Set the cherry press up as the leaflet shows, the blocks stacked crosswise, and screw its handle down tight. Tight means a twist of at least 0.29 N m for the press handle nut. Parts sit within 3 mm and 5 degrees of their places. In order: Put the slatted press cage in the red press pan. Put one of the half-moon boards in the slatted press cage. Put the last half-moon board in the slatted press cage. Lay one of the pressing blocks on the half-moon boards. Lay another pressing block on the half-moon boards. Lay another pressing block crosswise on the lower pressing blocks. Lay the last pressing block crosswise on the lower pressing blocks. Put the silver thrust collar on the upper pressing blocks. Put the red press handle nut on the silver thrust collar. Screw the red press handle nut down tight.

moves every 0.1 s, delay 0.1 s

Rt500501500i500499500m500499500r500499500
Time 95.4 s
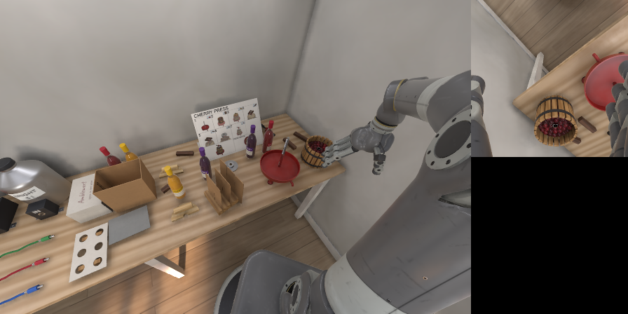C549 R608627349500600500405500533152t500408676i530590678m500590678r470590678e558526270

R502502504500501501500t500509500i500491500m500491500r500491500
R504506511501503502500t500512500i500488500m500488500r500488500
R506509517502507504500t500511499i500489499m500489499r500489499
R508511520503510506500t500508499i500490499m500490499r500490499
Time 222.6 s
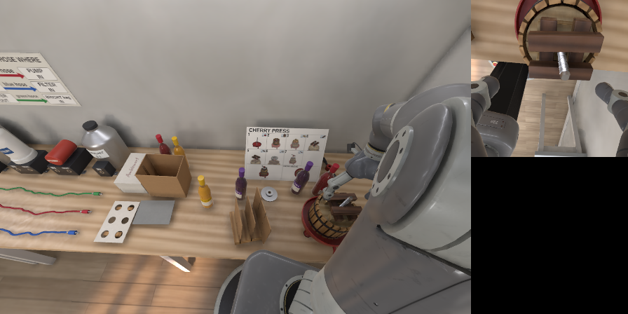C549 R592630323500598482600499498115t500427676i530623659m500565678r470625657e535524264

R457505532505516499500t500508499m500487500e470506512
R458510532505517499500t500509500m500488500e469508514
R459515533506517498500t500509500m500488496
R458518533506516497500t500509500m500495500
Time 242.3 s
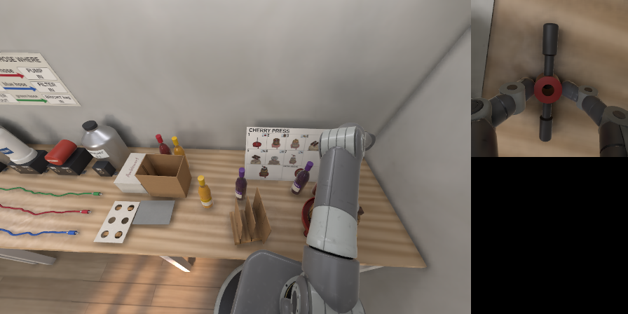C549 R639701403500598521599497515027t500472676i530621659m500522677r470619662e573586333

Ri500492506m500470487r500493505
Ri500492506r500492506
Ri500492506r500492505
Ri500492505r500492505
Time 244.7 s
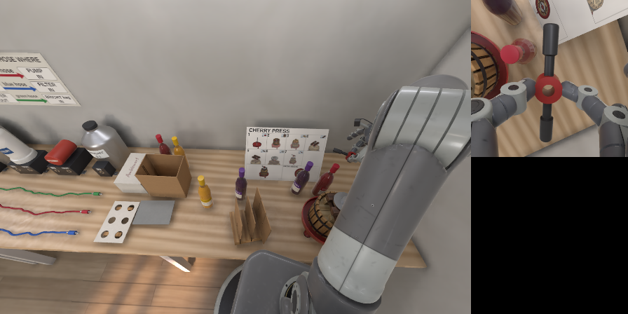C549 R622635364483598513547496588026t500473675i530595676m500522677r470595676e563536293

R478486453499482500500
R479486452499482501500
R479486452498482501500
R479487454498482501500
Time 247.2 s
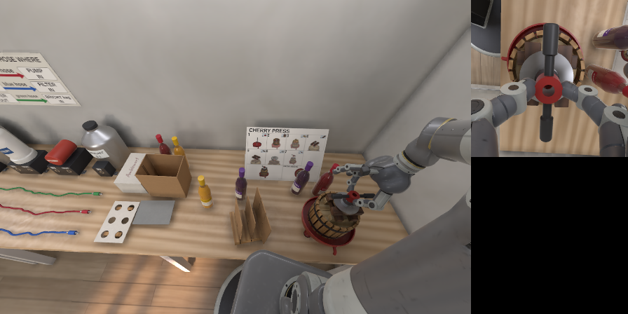C549 R602633321479598503499497600026t500473675i530595676m500522677r470595676e553523256

R500501500500508500500
R501501499500516500500
R501501499500518500500
R500501499500519500500
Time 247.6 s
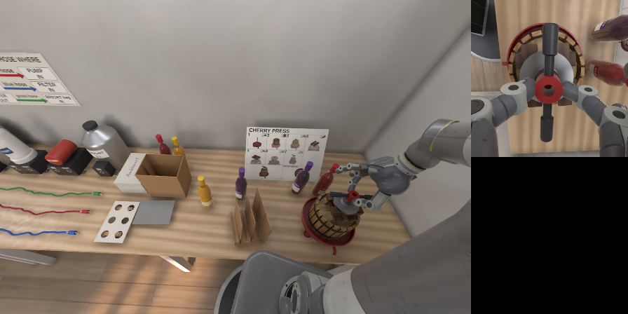C549 R602633320480598507517497598026t500473675i530595676m500522677r470595676e552522254

R500501499500519500500
R500501499500519500500
R500501499500519500500
R500501499500519500500
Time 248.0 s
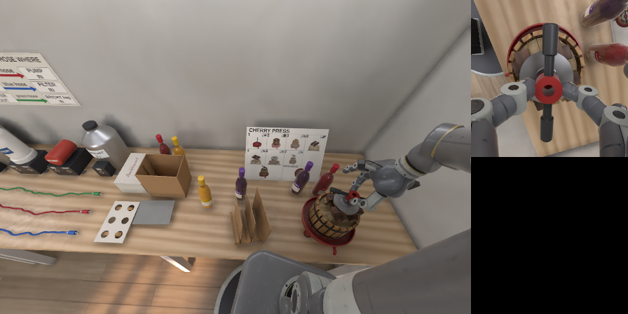C549 R602633320483598512545497589026t500473675i530595676m500522677r470595676e551522250

R500501499500519500500
R500501499500519500500
R500501499500518500500
R500501499500518500500
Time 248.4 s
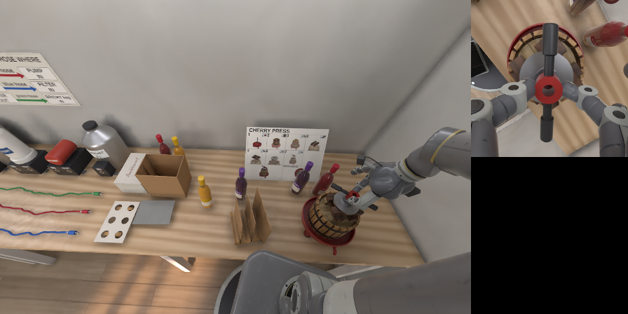C549 R602633320487598517569497573026t500473675i530595676m500522677r470595676e549522245

R500501499500519500500
R500501499500519500500
R500501499500518500500
R500501499500518500500
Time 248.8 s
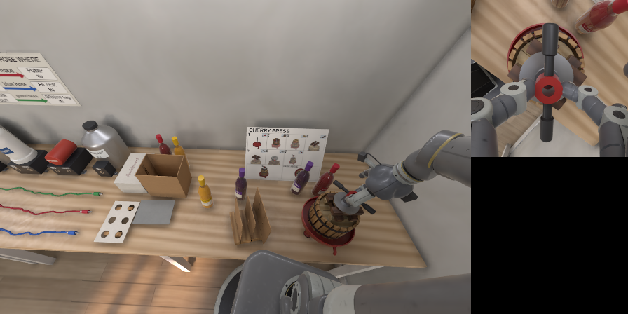C549 R602633320492598520586497550026t500473675i530595676m500522677r470595676e548522241

R500501499500519500500
R500501499500519500500
R500501499500518500500
R500501499500518500500
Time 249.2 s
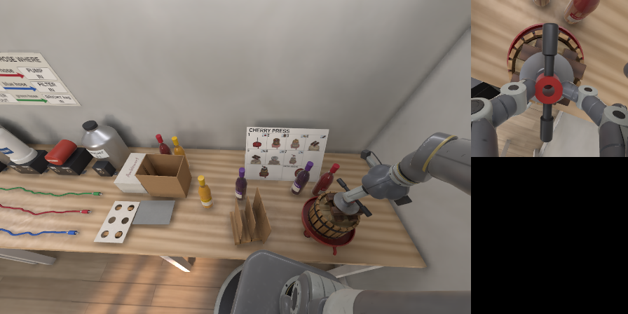C549 R602633320498598521598497521026t500473675i530595676m500522677r470595676e546522238

R500501499500519500500
R499501499500519500500
R500501499500518500500
R500500499500518500500
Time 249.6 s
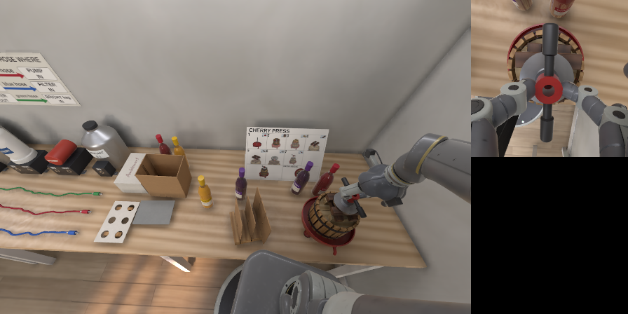C549 R602633320504598521600497496026t500473675i530595676m500522677r470595676e544522236

R499500499500519500500
R499501499500519500500
R499501500500518500500e500500498
R499500500500517500500
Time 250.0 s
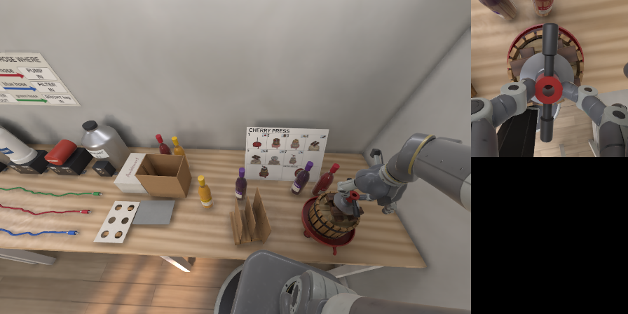C549 R602633319510598519594497467026t500473675i530595676m500522677r470595676e543522234

R500500499500510500500
hold
R500500499500501500500
hold
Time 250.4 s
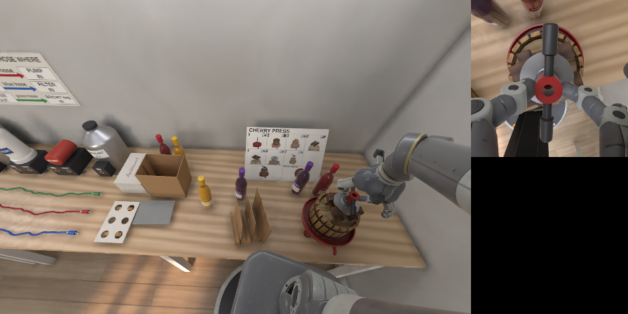C549 R601633319512598519591497458026t500473675i530595676m500522677r470595676e542522234

hold
R500499500
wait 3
R500500500t500518494m500474490r500499500
Rt500507498m500489497
Rt500499500m500501500r500501500
Rt500498500m500502500r500501500
Rt500497500m500503500
